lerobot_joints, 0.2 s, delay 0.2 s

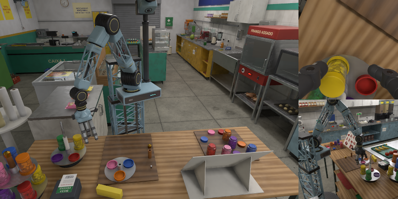R joints 48 26 -14 125 13 30 -79, 318 -448 173, 0 0 -100, 99 12 0, 65, tips 0 -46 176, 30 118 163, 0 43 178, -30 114 166. Torso joints 650. Base. Camera 1375 -521 899, -79 42 -45, 47 88 0
{"j1.pos": 48.1, "j2.pos": 26.2, "j3.pos": -13.9, "j4.pos": 125.3, "j5.pos": 12.6, "j6.pos": 29.6, "j7.pos": -78.5, "grip.pos": 43, "thumb_x.pos": 0.0, "thumb_y.pos": -45.7, "thumb_z.pos": 176.0, "index_x.pos": 30.3, "index_y.pos": 118.0, "index_z.pos": 162.9, "middle_x.pos": 0.0, "middle_y.pos": 42.8, "middle_z.pos": 177.6, "ring_x.pos": -30.3, "ring_y.pos": 114.0, "ring_z.pos": 165.7, "t1.pos": 650.0, "forward.pos": 0.0, "left.pos": 0.0, "turn_left.pos": 0.0}

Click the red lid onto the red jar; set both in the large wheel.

{"j1.pos": 37.2, "j2.pos": 21.3, "j3.pos": -10.9, "j4.pos": 135.5, "j5.pos": 10.0, "j6.pos": 24.2, "j7.pos": -72.7, "grip.pos": 44, "thumb_x.pos": 0.0, "thumb_y.pos": -46.1, "thumb_z.pos": 176.1, "index_x.pos": 30.3, "index_y.pos": 124.0, "index_z.pos": 157.9, "middle_x.pos": 0.0, "middle_y.pos": 43.7, "middle_z.pos": 177.7, "ring_x.pos": -30.3, "ring_y.pos": 124.0, "ring_z.pos": 157.7, "t1.pos": 650.0, "forward.pos": 0.0, "left.pos": 0.0, "turn_left.pos": 0.0}
